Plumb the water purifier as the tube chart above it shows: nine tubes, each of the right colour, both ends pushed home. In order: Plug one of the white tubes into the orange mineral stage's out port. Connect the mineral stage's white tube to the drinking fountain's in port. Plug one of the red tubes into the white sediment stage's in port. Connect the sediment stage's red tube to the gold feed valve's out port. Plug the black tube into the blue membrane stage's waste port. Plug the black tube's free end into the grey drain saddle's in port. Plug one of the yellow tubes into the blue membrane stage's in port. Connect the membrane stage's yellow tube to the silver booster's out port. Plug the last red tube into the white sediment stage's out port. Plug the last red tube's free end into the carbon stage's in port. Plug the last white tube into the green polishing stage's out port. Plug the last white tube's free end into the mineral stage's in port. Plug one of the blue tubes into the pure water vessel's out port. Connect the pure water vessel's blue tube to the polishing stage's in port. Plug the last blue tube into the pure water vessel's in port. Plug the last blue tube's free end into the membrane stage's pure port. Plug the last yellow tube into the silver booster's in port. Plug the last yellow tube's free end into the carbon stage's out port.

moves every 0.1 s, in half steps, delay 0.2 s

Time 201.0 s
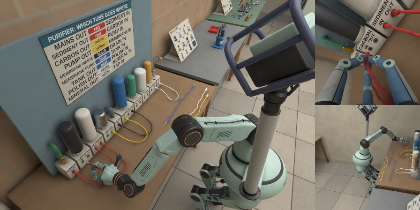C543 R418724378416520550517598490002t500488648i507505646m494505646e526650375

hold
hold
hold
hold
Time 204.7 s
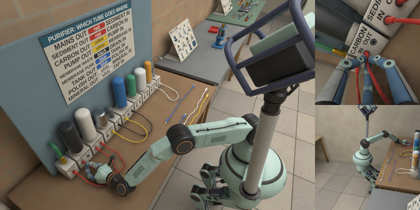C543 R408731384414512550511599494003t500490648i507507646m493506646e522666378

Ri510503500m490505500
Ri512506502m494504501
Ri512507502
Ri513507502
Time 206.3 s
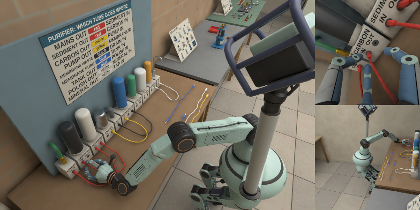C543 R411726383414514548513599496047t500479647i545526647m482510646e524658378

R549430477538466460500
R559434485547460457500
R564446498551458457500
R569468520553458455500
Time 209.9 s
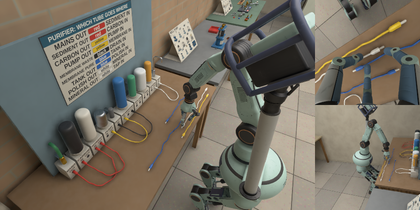C543 R545730467498600497400498501047t500479647i545526647m482510646e579596430

hold
R496516504
R494530506
R494534504
R498528502
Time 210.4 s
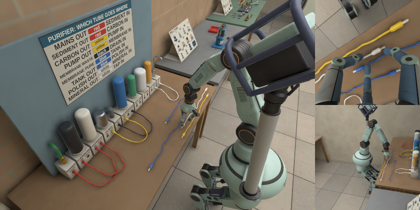C543 R545731467498600497400498501047t500479647i545526647m482510646e578596431

R500516500
hold
Ri498499501
Ri495498501
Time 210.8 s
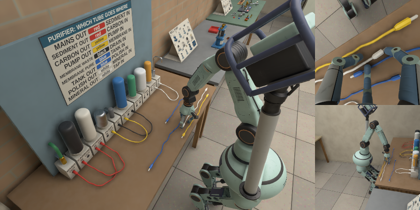C543 R544737467498600496400498501048t500479647i547527646m482510646e574599435

Rt500505500i497499500m505497500
Rt500514499i495498500m508496501
Rt500514499i494497500m508495501
Rt500509499i494496500m510495499
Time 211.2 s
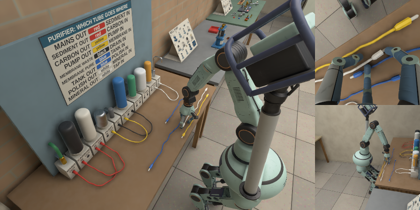C543 R544737467498600496400498501047t500480647i547527647m483510647e574599435

Rm507496498
Ri497497500
Ri499498499
Ri501499499
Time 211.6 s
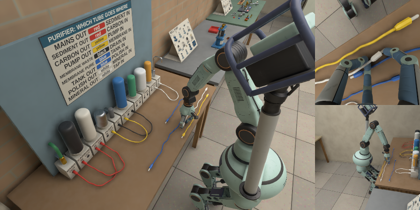C543 R544737467498600497400498501029t500493646i544525647m491505647e574599435

Ri502500500
Ri503501501
Ri504502501
Ri503502501
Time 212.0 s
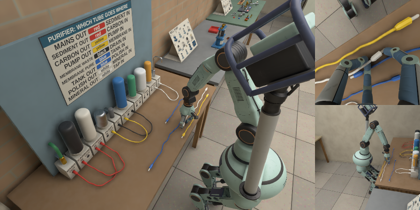C543 R544737468498600497400498501030t500493646i545525646m492505647e574599435

Ri501502501
Ri498501501
R500500502498498500500i495499500
R500498502494498500500i492497499
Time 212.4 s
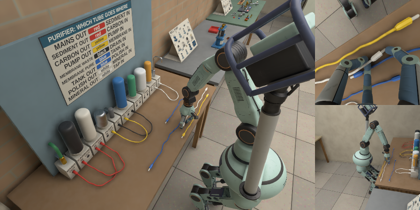C543 R544737467498600497400498501032t500493646i548528647m492505647e574599435

R502496502486498501500i492496498
R502494504476498505500i496497498
R502494506467500512500i502500500
R502492506463500518500i505501501
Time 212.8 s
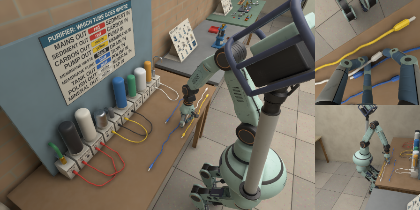C543 R544736468497599486400497500026t500493646i540525646m492505647e574601438

R504492504461502524500
R504494504460504528500
R504494506458504532500i501501500
R504492508456504532500
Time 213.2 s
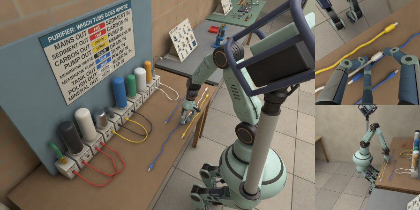C543 R544734468483591462401483504029t500493646i544525647m492505647e575604446

R504492508452502529500
R504494506452500529500
R502496504456500528500
R502498502467502522500
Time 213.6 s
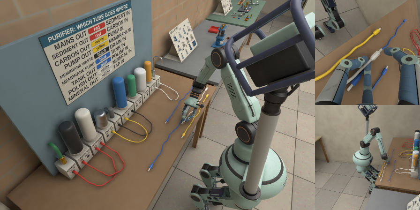C543 R544732469464568436408465514030t500493646i545526647m492505647e578614461

R502500500479502513500
R502500498492500506500
hold
hold
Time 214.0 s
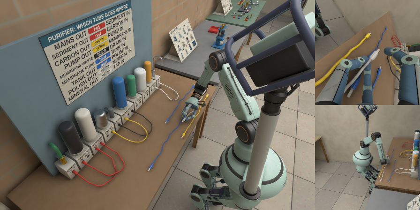C543 R544731469455547424413456524030t500493646i545526647m492505647e579626472

hold
Ri486492500
Ri492495503
Ri493496503
Ri493496503
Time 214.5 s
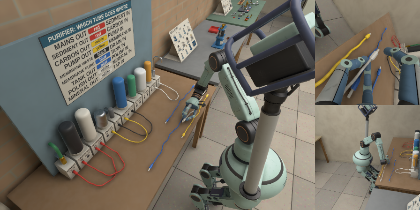C543 R544731469455547424413456523028t500493646i543525647m492505647e579626472

Ri490494501
Ri489493500
Ri488493499
Ri488493499
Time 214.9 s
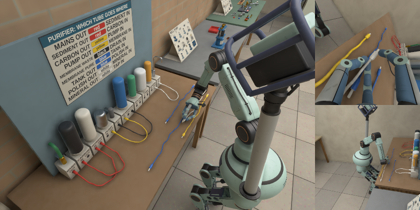C543 R544731469455547424413456523019t500493646i532518650m492505647e579626472

Ri488493498
Ri488493497
Ri487493496
Ri487493496
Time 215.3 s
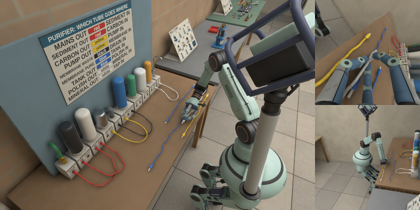C543 R544731469455547424413456523009t500493646i519511649m492504647e579626472

Ri487494495m505498497
Ri486494494m508497495
Ri484494492m511497493
R498488500500500498500i484494491m514497492
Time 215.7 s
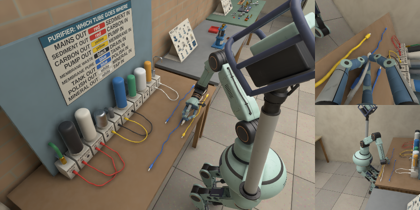C543 R544731469455547424413456523003t500492647i510505648m491503647e579626472

R498468502502498496500t500503499m517498491
R498432504506496492500
R496394504513494489500
R493362510521492485500
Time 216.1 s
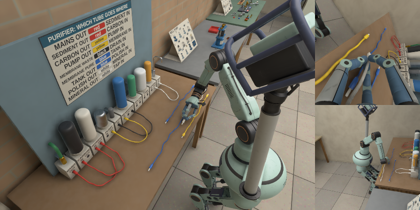C543 R544726469457549424412458522003t500492647i510505648m491503646e580620468

R487340517529492484500
R480318531539494484500
R472306542547496487500
R461284554556500493500
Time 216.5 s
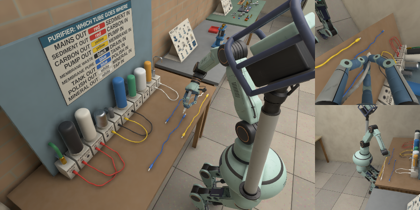C543 R542695473467567434407465510003t500493647i510505648m491503646e585599443

R450260561564506502500
R447252543566514508500
R450264505557522513500
R463308444541528518500
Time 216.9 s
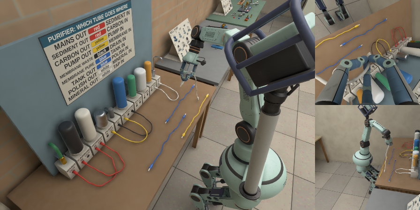C543 R535654484470588464406467498003t500492647i510505648m491503646e590591427

R481360381521530521500
R503434340503530520500
R524512327487528515500
R536592352478526507500
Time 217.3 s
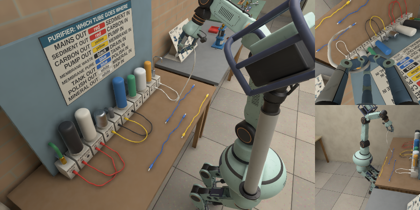C543 R527612474457590500410457505003t500492647i509505648m491503646e600585406

R542662388474528497500
R538698424476532491500
R531696452485532489500
R513666477492532496500
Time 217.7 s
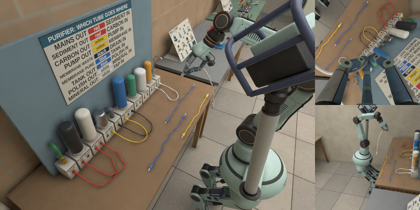C543 R533629442452588500416454529002t500492647i509505648m491503646e626588384

R492628496500532504500
R469592516505532512500
R448562537509532519500
R431544556511530523500
